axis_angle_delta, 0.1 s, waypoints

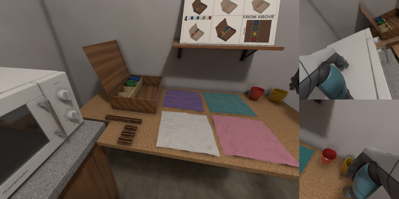R 636 -879 1055, -1 1 -100, 81 -58 -1, 24, tips 21 36 153, 30 80 155, 6 80 154. L 495 428 1213, 0 0 -100, -100 0 0, 119, tips 21 14 152, 30 -130 154, 6 -130 154. Base. Head -12 31. Camera 247 -18 1328, 84 -17 -52, -20 -98 0

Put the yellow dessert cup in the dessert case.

right position: 5.0 -5.6 -2.0; rotation: -0.22 -0.11 0.97 3.3; gripper: 2.3; thumb: 0.0 0.0 0.0; index: 0.0 0.0 0.0; middle: 0.0 0.0 0.0
left position: 0.0 0.0 0.0
base: 0.1 0.0 0.0
head: 0.6 0.8
